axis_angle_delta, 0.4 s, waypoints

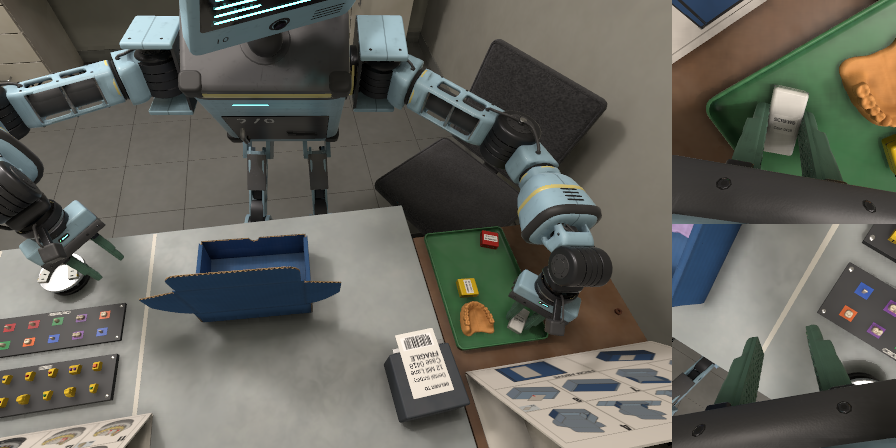R 515 -305 957, 9 28 -95, 76 -64 -12, 40. L 611 527 838, 11 -8 -99, -60 -80 0, 27. Base. Camera 848 93 1607, -54 6 -84, 5 100 4

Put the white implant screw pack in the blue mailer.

left position: -0.7 -1.8 5.5; rotation: 0.00 -0.02 1.00 1.5; gripper: 0.8
base: 0.0 0.0 0.0
